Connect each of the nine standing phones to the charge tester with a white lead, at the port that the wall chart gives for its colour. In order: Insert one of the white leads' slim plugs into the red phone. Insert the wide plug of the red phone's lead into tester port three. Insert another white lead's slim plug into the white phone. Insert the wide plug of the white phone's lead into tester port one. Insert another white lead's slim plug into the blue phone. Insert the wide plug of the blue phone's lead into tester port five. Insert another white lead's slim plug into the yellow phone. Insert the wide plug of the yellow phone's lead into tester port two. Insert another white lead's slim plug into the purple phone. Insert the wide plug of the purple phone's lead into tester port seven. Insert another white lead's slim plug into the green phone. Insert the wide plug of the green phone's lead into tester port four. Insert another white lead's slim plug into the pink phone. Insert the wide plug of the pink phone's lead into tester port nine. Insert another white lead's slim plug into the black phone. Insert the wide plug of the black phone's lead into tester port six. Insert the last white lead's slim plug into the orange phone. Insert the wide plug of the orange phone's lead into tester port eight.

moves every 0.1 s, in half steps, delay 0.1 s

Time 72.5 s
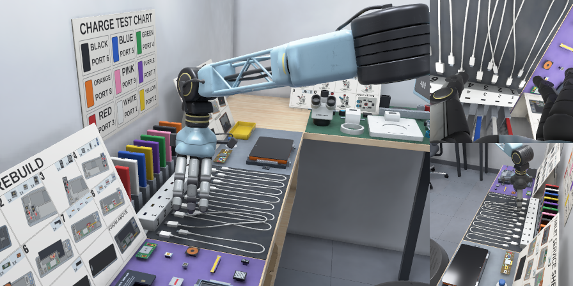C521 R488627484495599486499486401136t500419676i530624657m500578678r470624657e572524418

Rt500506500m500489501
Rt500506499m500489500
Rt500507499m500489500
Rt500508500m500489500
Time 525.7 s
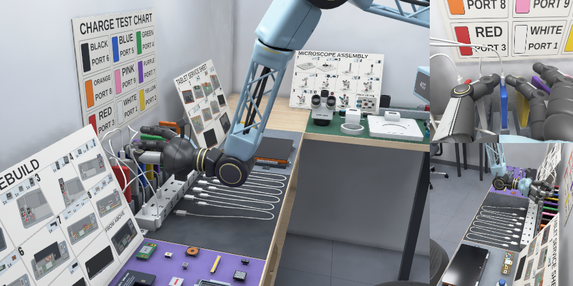C521 R448602499405497532532509594010t500485673i530573678m500518676r470572678e551496461

Rt500503500m500504502
Rt500504500m500498502
Rm500493501
Rt500502500m500493501
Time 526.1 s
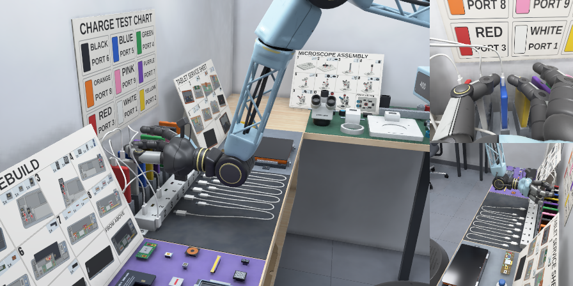C521 R448602499405497532532509594012t500486673i530573678m500522677r470572678e551496461

Rm500496500
Rm500500499
hold
R502500499m500502499
R510498497
R520498495
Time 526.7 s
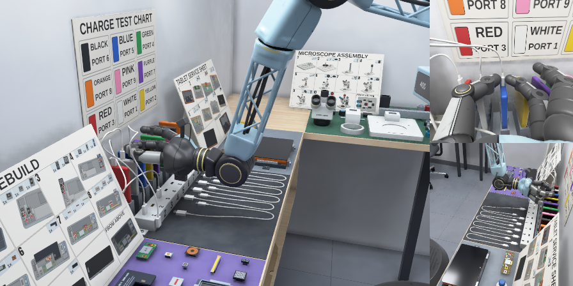C521 R448602499405497532532509594007t500488673i530573678m500518677r470572678e551496461

R534496490
R543492487
R556488485t500498501m500500501
R558490485t500497502e515480478
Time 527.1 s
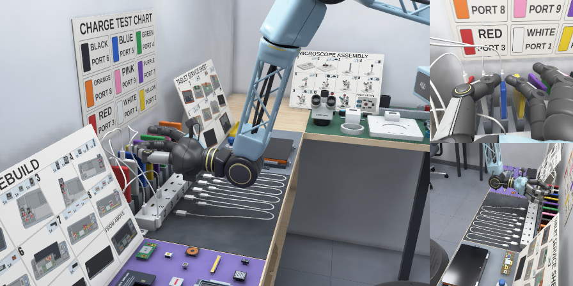C521 R455601497405497532532509594008t500488673i530573678m500519677r470572678e553493459

R538494490t500497502
Rt500497502
hold
Rm500500501
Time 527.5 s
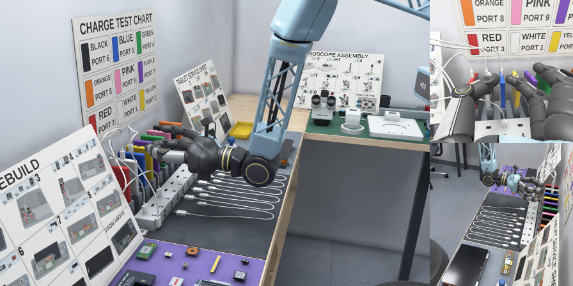C521 R463600494405498532532509594010t500485675i530573678m500519677r470572678e555490456

hold
hold
Rt500499500
hold
R508500498499500498500t500496500i500528493m500499500r500529493
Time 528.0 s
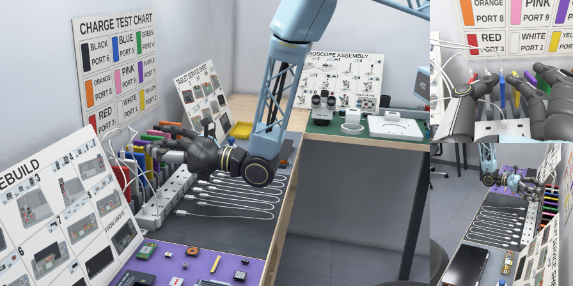C521 R463600495405497532532509594012t500484676i530573678m500519678r470572678e555490456

R541500486500498491500t500493500i500548482m500502500r500549482
R577500473498498485500t500491500i500541484m500505500r500541484
R591504462498498485500i500525486r500524486e527462471
R588512457500498488500i500510493r500511491
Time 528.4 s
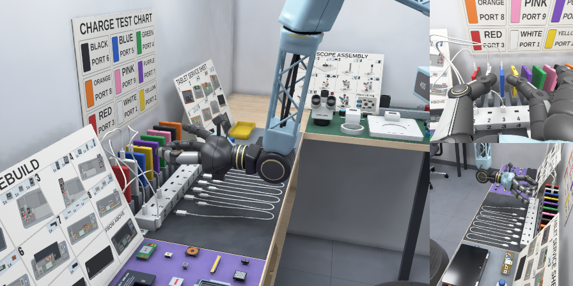C521 R474600491405505531532507595021t500477676i530616664m500521678r470616664e557485455

R586520454501498490500i500507494
R584526453500498488500
R580534450498498485500i500501499
R574540451498498480500e520492470
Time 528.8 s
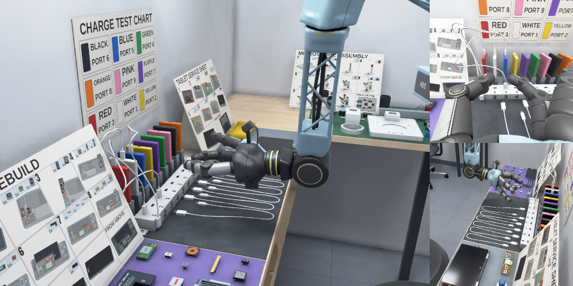C521 R492605481405513530530504595026t500474676i530621660m500524678r470624657e562481448

R556540461496498472500i500503497e520476486
R539536471493498467500i500504497
R521528481492496465500
R512524489494496464500i500503497
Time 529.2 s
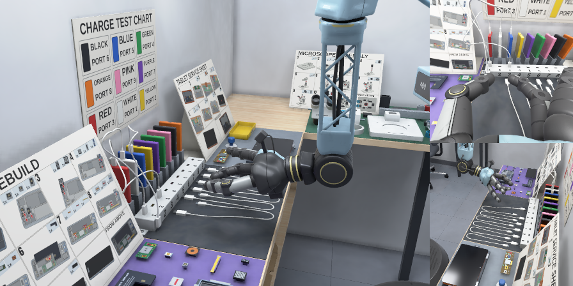C521 R503613473409533527529502596026t500474676i530623659m500524678r470625657e565477445

R503520494493498463500i500501499
R499516498492498465500
R498508501494498478500
hold
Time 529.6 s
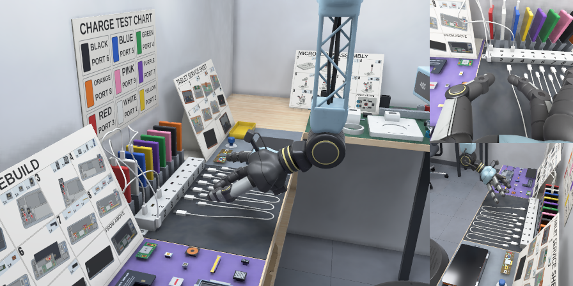C521 R504618472419554523528500596026t500474676i530625657m500524678r470625657e567466453

R499500498
hold
hold
hold
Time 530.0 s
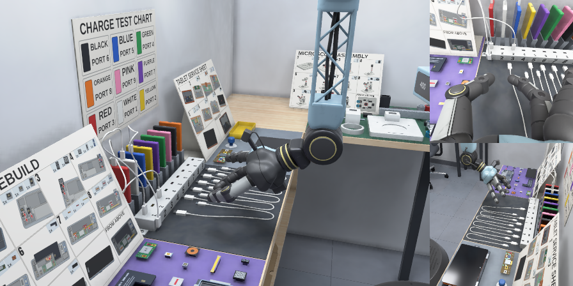C521 R504618472420556523527500596026t500474676i530625657m500524678r470625657e567464455

R489506476
R476514454
R469518442
R469516446e505520468
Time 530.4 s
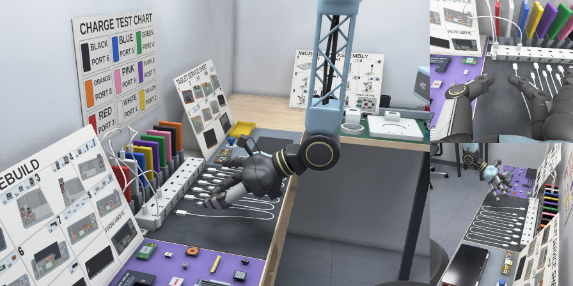C521 R501620465420556523527500596026t500474676i530625657m500524678r470625657e567466453

R482510469e503512477
hold
R500498500
hold
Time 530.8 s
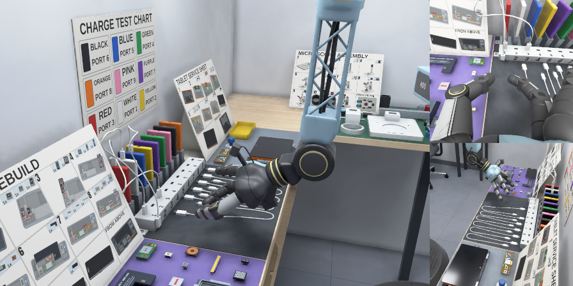C521 R498622460420556523527500596026t500474676i530625657m500524678r470625657e568469448

hold
hold
hold
R477498508
R455498514
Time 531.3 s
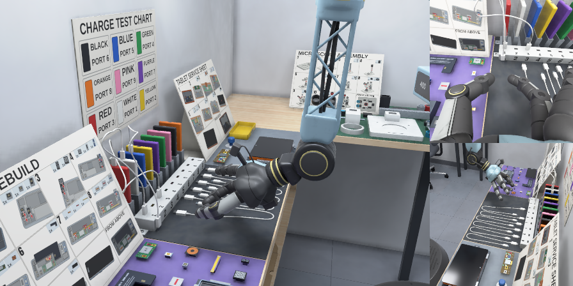C521 R498622460420556523527500596026t500474676i530625657m500524678r470625657e568469448

R445500520
R446500519
R448498518
R448498518
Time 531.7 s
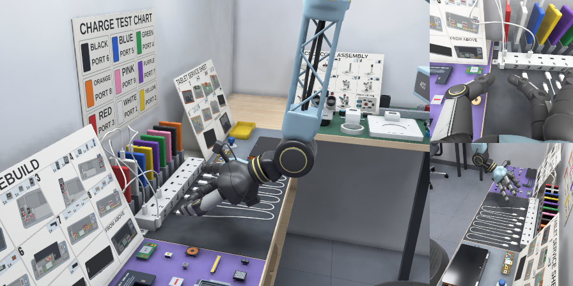C521 R487622463420556523527500596026t500474676i530625657m500524678r470625657e565470452

R448498518e490508515
R451498519e491508512
R469498511
hold
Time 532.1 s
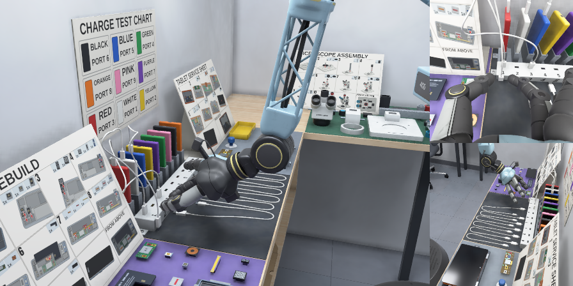C521 R476621467420556523527500596026t500474676i530625657m500524678r470625657e563472456

hold
hold
R500500500
hold
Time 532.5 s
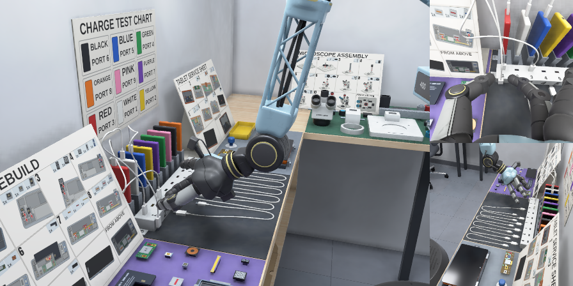C521 R474621467420556523527500596026t500474676i530625657m500524678r470625657e562472456

hold
R483514507
R466524512
R469522511
R485510506
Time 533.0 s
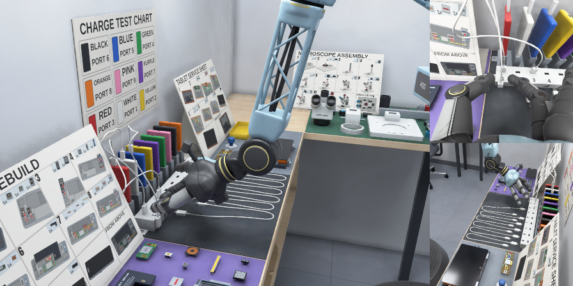C521 R470625469420556523527500596026t500474676i530625657m500524678r470625657e560475457

R497502502
hold
hold
hold
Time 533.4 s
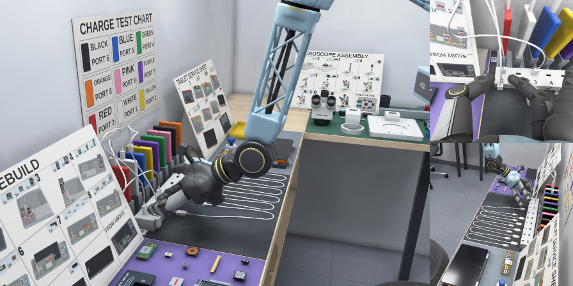C521 R469626469420556523527500596026t500474676i530625657m500524678r470625657e559477458

Rt500510500m500492500
Rt500514500m500491500
Rt500514499m500491499
Rm500490498
Rm500492498
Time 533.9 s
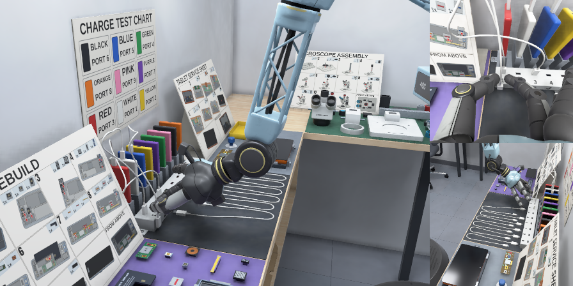C521 R469626469420556523527500596006t500486676i530625657m500515678r470625657e559477458

hold
hold
hold
hold
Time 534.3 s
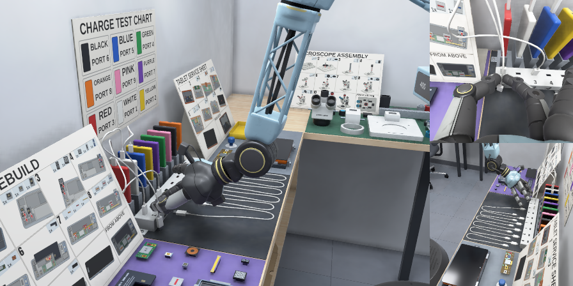C521 R469626469420556523527500596001t500488675i530625657m500512678r470625657e559477458

R508484502
R516470505
R523470512
R525482520
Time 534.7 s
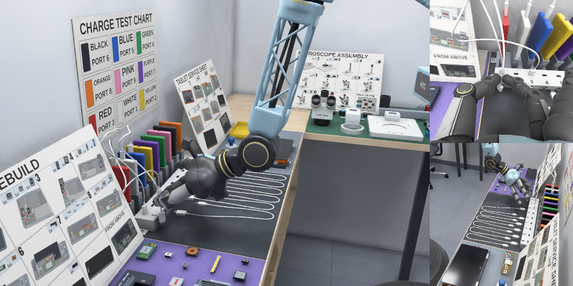C521 R471621470420556523527500596001t500488675i530625657m500512678r470625657e561474458

R521496525
R519506526
R513508518
hold
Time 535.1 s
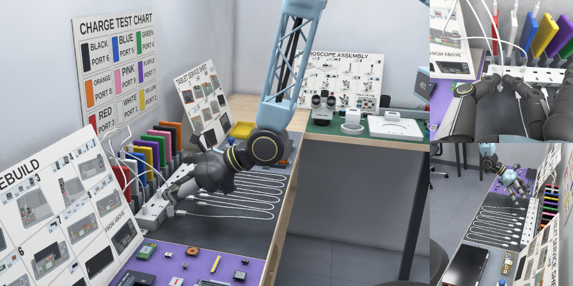C521 R476621475420556523527500596001t500488675i530625657m500512678r470625657e561471461

hold
hold
hold
R509504504500496500500
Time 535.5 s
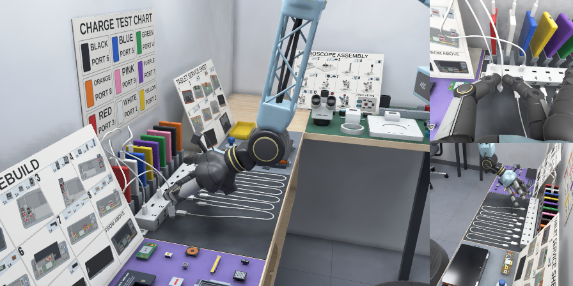C521 R476621475420556523527500596001t500488675i530625657m500512678r470625657e561471462

R520510507500490500500
R524514510500488500500
R524512510500490500500e492504514
R515512506499494498500e495506507
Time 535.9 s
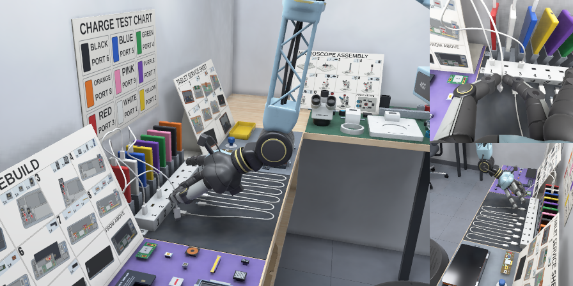C521 R480623477419556518521499598001t500488675i530625657m500512678r470625657e559472464

R504510502e497506502
R489510501498498501500
R479508503
R476508507500500500500
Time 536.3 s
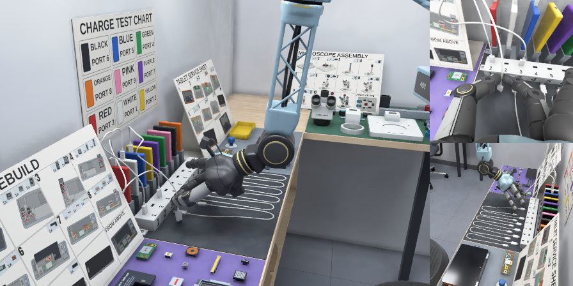C521 R479626477419556515519500598001t500488675i530625657m500512678r470625657e558473466

R476508507
R475512505
R475514505
R475514505
